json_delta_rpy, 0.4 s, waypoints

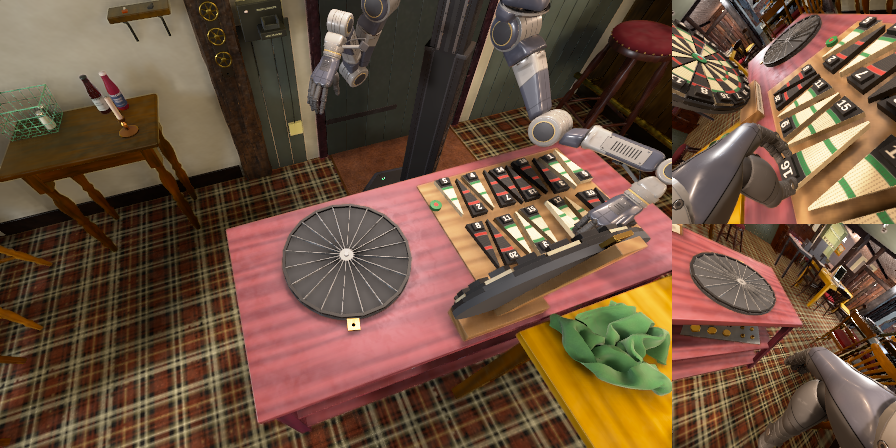R 335 -266 185, 0 0 -100, 100 0 0, 96, tips 15 -12 123, 21 106 124, 4 106 125, -13 107 122, -28 104 102. L 378 616 68, 0 0 -100, -80 59 0, 26, tips 15 -26 124, 24 -67 125, 6 -68 125, -10 -40 60, -21 -39 54. Base. Camera 1195 283 887, -49 -31 -82, -50 87 -3

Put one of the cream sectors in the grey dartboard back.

{"right": {"position": {"x": 0.1, "y": -1.1, "z": -0.3}, "rotation": {"roll": 0.1, "pitch": -0.1, "yaw": 0.0}}, "left": {"position": {"x": 15.9, "y": -28.1, "z": 30.5}, "rotation": {"roll": -0.4, "pitch": -0.1, "yaw": 7.0}, "grip": 0.12, "thumb": {"thumb_x": 1.9, "thumb_y": -22.7, "thumb_z": -6.8}, "index": {"index_x": -1.9, "index_y": 13.0, "index_z": -4.0}, "middle": {"middle_x": -0.5, "middle_y": 10.9, "middle_z": -3.9}, "ring": {"ring_x": 0.0, "ring_y": -0.9, "ring_z": -2.8}, "little": {"little_x": -0.1, "little_y": -1.0, "little_z": -1.6}}}
